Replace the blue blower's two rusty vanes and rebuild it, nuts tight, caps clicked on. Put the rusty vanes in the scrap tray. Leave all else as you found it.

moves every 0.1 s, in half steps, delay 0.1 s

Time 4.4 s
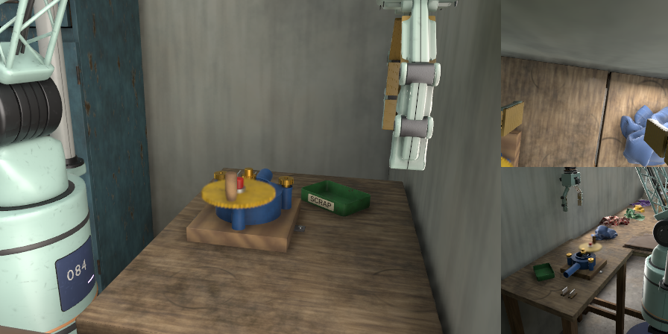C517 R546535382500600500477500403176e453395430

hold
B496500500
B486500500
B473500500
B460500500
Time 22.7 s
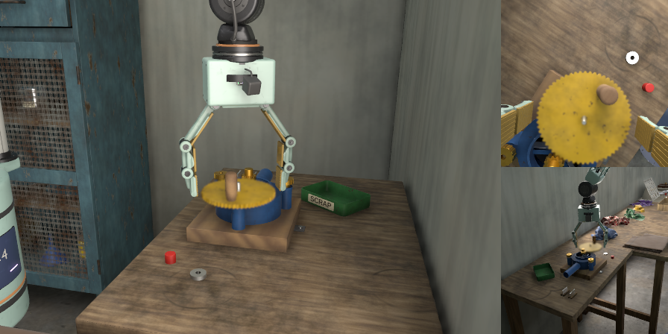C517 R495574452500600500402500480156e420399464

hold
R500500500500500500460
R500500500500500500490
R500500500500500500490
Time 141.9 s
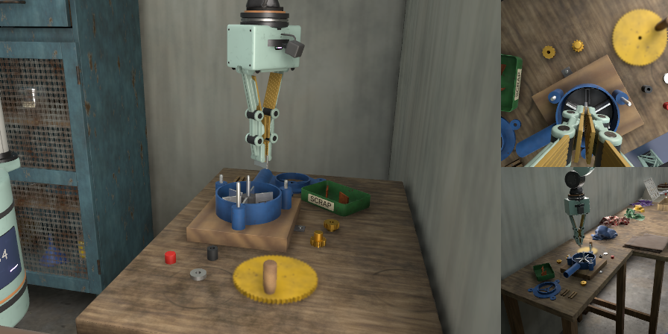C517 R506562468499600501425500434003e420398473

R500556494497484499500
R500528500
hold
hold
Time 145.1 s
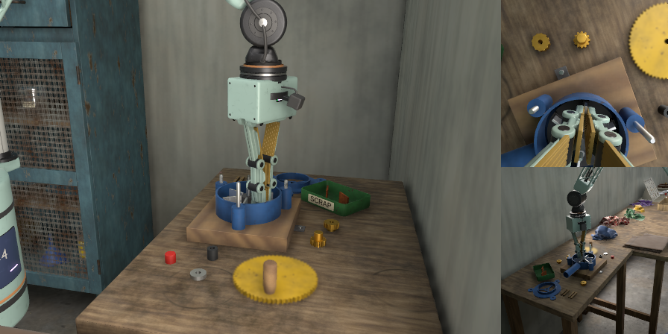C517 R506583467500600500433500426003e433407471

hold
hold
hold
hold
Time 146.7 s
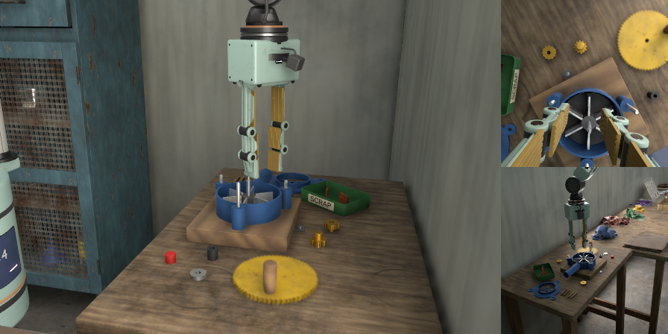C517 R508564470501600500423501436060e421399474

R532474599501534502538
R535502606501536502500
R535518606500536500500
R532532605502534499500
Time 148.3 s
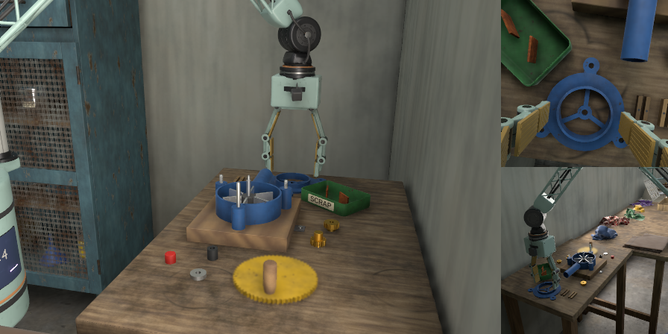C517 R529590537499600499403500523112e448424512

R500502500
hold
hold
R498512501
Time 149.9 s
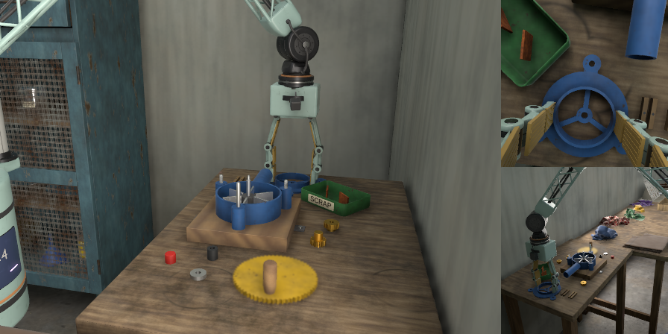C517 R529595537500600500403500523095e450426513

R500500500500500500490
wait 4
R500478500
R499452498
R496422493
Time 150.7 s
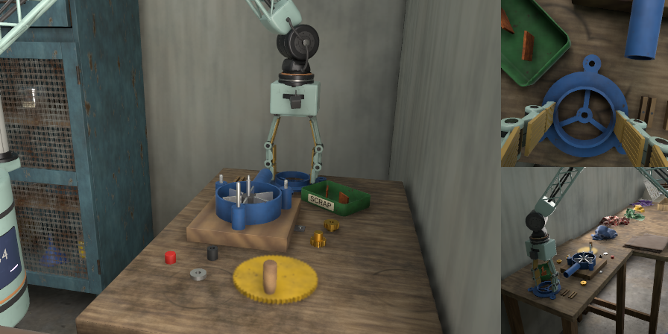C517 R529592537500600500403500523095e449426513

R493406485
R488398475
R484402463
R477414449
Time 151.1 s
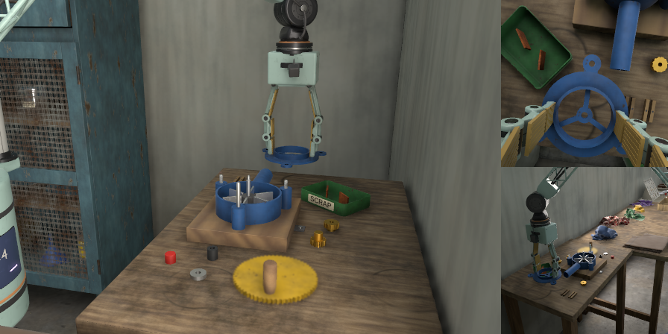C517 R527572533501600500403501523095e439415508

R473422437
R468436426
R463448418
R460464410
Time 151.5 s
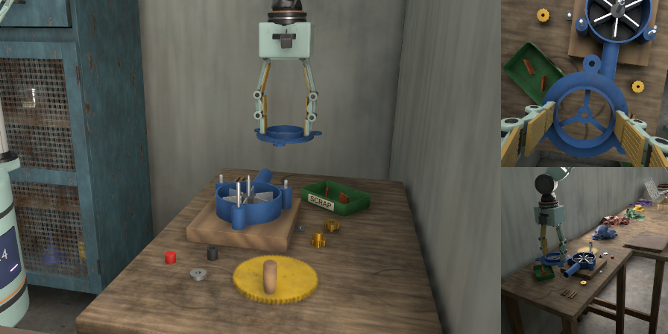C517 R521557519501600501403501523095e427405499

R457474407
R458488404
R456498403
R458510402
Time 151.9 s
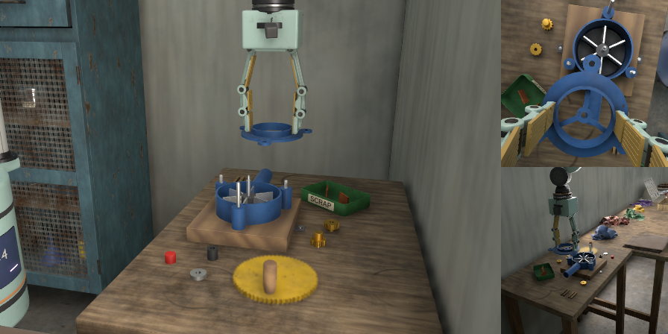C517 R512552499501600501403501523095e418397488

R456518405
R460528410
R463536418
R474540441
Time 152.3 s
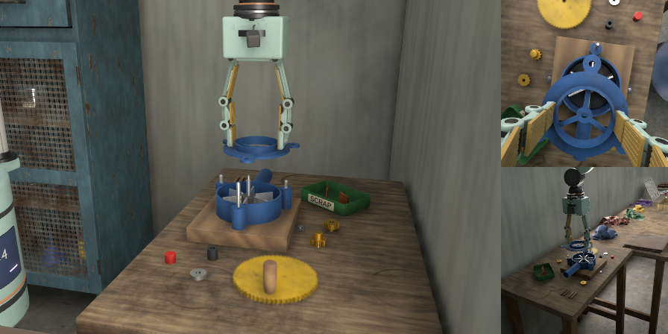C517 R503557479501600502403501523095e413394479

R485534467
R494522487
R498508494
hold
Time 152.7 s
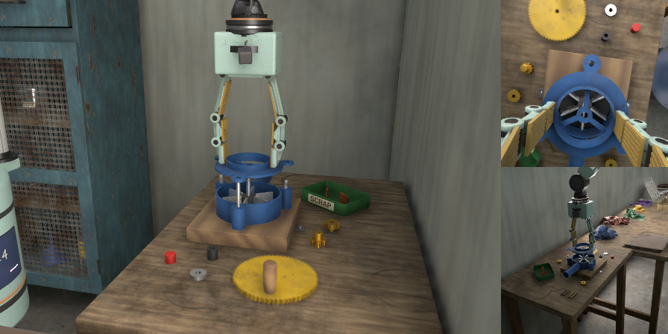C517 R500563473500600500403500523095e415396475

R500498500
hold
R500502500
R500506500
R500512500
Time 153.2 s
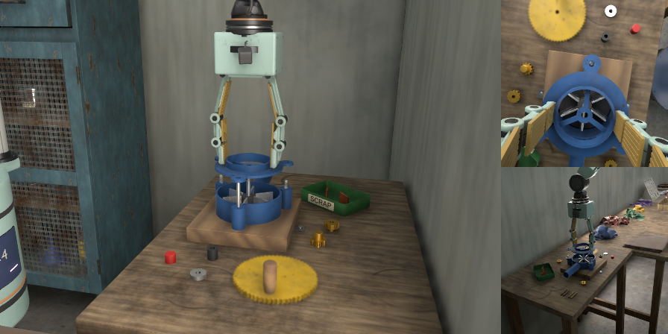C517 R500563473500600500403500523095e416396475

R500514500
R500518500
R500520500
R500518500
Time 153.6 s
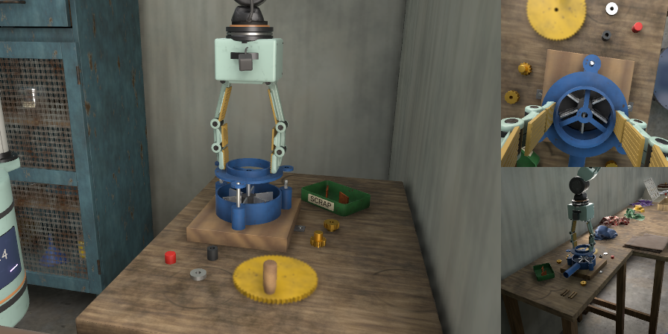C517 R500566473500600500403500523095e418397475

R500514500
R498512501
R500510500
R500504500
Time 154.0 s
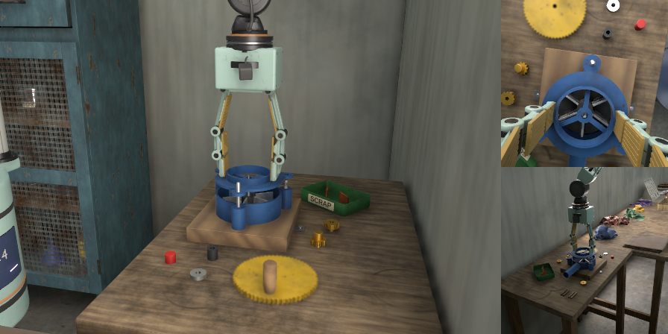C517 R500570473500600500403500523095e420398475

hold
hold
R500504500
R500510500
R502516499
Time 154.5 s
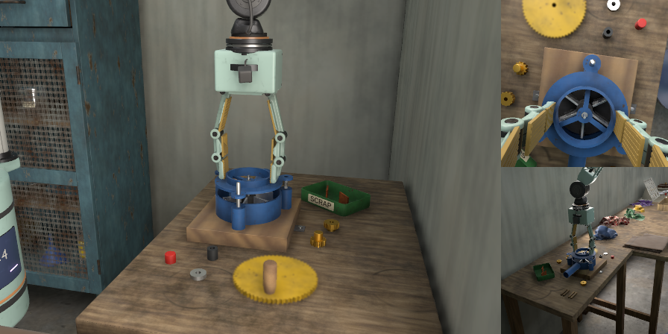C517 R500571473500600500403500523095e421399475

R500520500
R500520500
R500516500
hold
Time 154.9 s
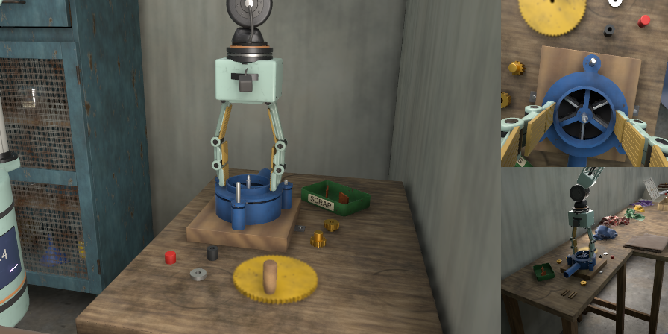C517 R500576473500600500403500523095e424401475

hold
R500502500
hold
hold
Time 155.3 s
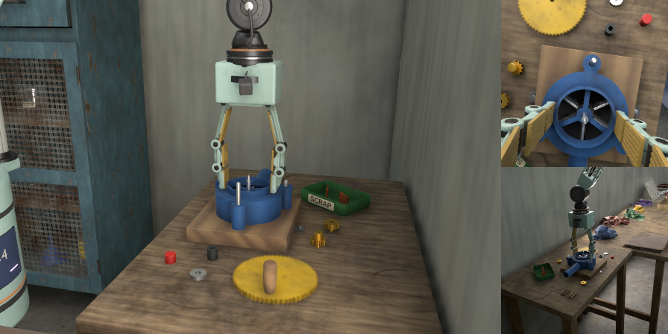C517 R500576473500600500403500523095e425401475

R500502500500500500517
hold
hold
hold
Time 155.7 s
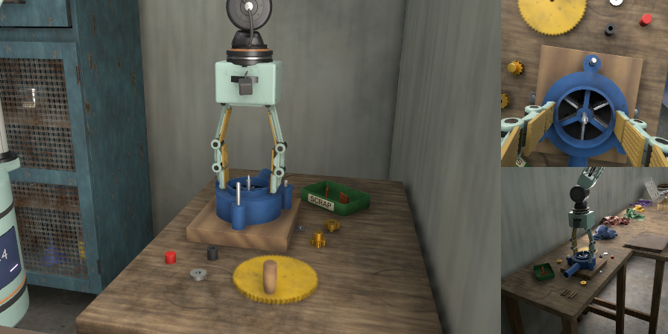C517 R500576473500600500403500523098e425401475

hold
hold
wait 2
R498482501500492500500
R498462507500478500460
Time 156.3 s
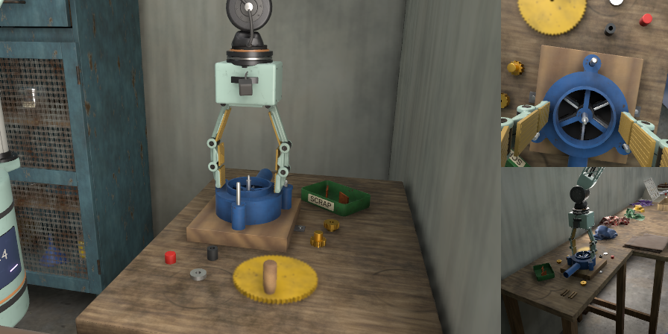C517 R500577473500600500403500523112e425401475

R492456526500454500460
R488468546500432500460
R484480560500420500460
R481490565501418502460
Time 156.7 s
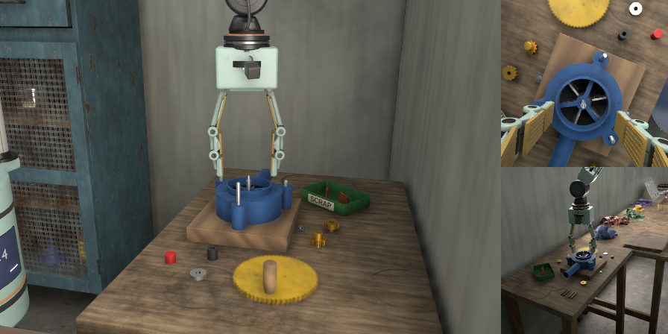C517 R498569478501600500400501491092e418397478

R480500568501420502468
R481506565501420502500
R481510563503420501500
R483516562503420501500
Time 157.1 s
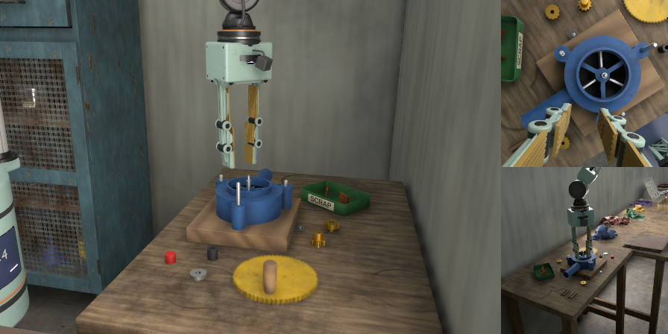C517 R494568492500600499424500435046e415396485

R481522563503420501500
R482528561503420501500
R484534556503418501500
R485540551503418501500
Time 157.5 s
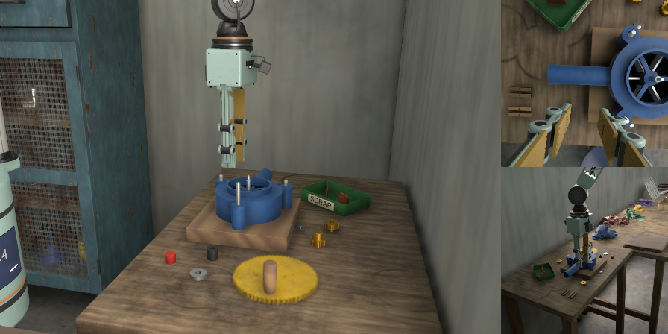C517 R490573506500600499476499403046e416397493

R486550542503420501500
R490554533503422501500
R494552521502434499500
R497540509502450499500
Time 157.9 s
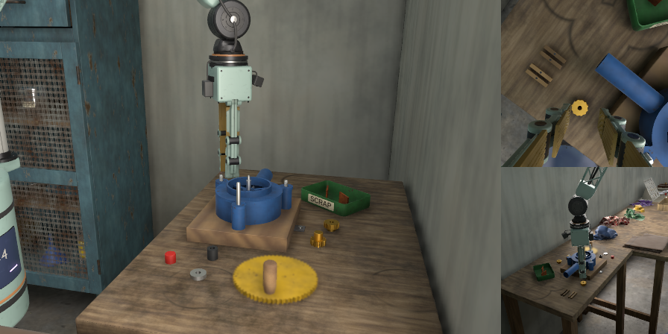C517 R487583515500600499536499407046e423402500

R498522501502472499500
R500506500
hold
hold
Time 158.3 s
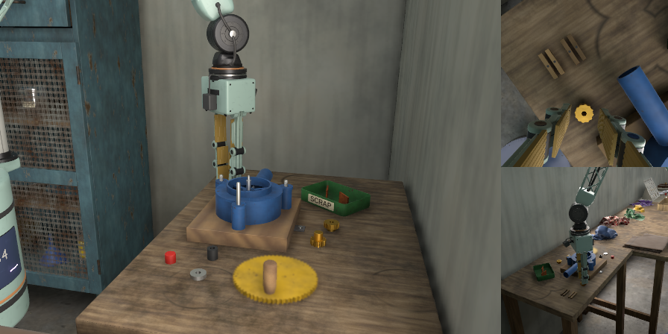C517 R487589517500600499558499418046e426404501

R500518500
R500532500
R500536500
R499524498
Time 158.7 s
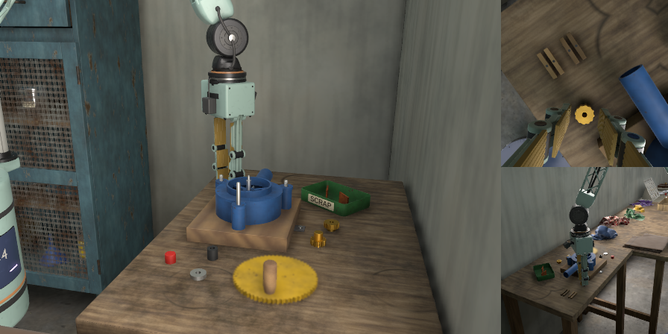C517 R487592517500600499557499418046e429406502

R500512500502500499500
hold
R500500500
R500500500500500500460
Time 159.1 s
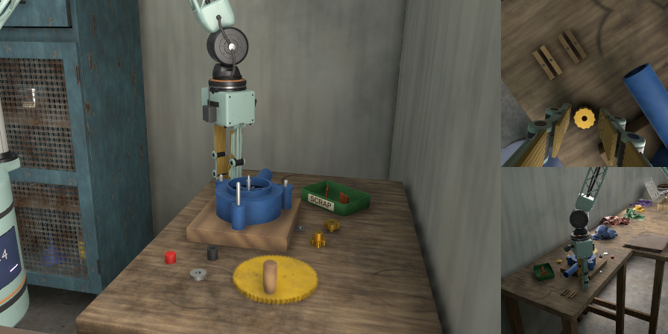C517 R487595516500600500557500418046e431408502

R500500500500500500460
R500500500500500500460
R500500500500500500460
R500500500500500500467
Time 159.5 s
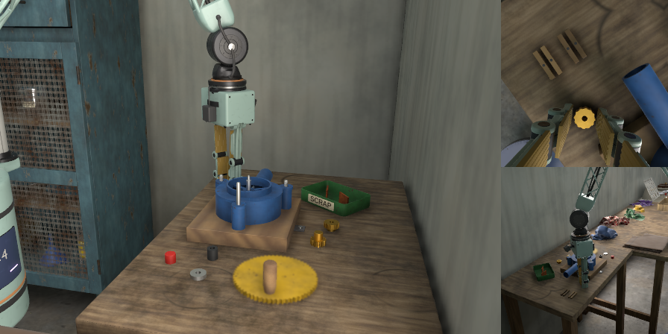C517 R487595516500600500557500418033e431408502

hold
hold
hold
R500482500500484500500
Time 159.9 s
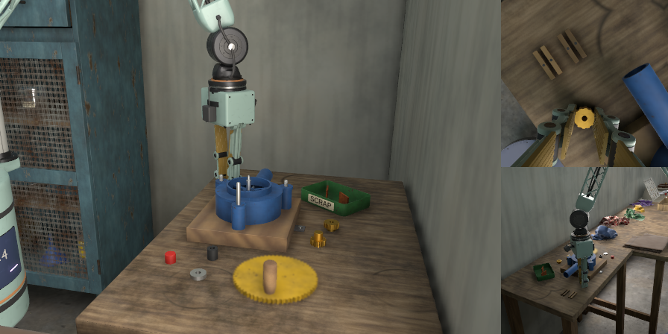C517 R487595516500600500557500418028e431408502

R501464497500466500500
R499452492500446500500
R499452485500430500500
R498454480500424500500
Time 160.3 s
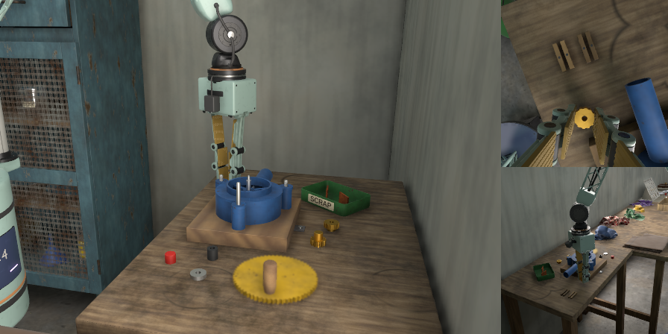C517 R487588515501600500580500440028e426404500

R496456476499424503500
R498460473499424503500
R498462469498424501500
R499466465500426500500
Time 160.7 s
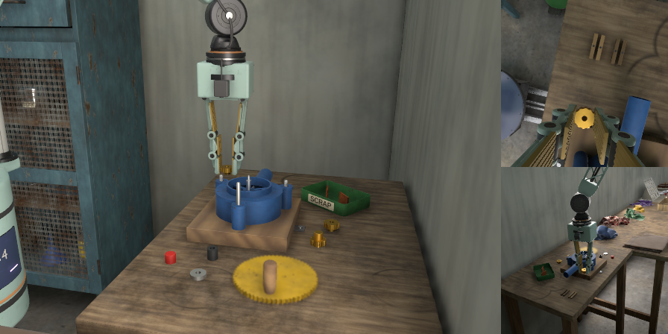C517 R486578510500600500600500493028e419399496

R497468465500426500500
R498472461498426501500
R495474459498426501500
R497476459498426501500
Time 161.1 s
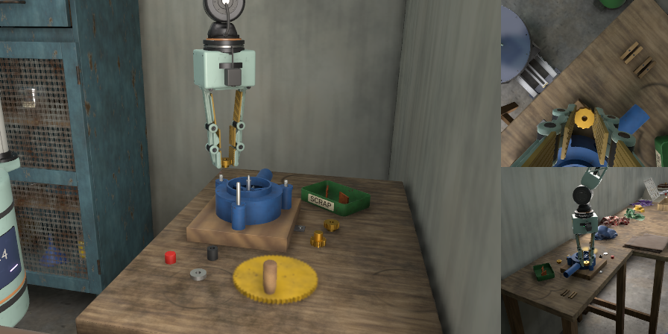C517 R486572502500600501588500548028e414395490

R497480459498428501500
R496488457498428501500
R496494455497430499500
R497504459499432498500
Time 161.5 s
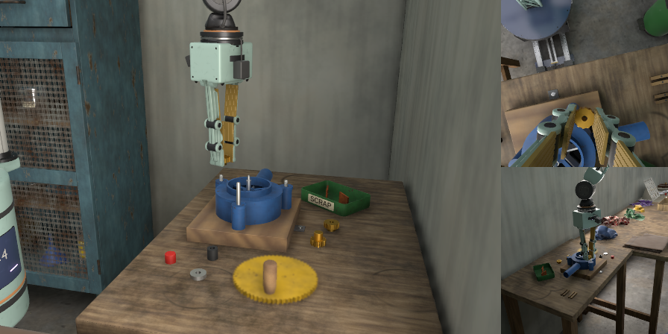C517 R485568493500600501550499587028e410393485

R497516472498440501500
R499520484498456501500
R501512496498478501500
hold
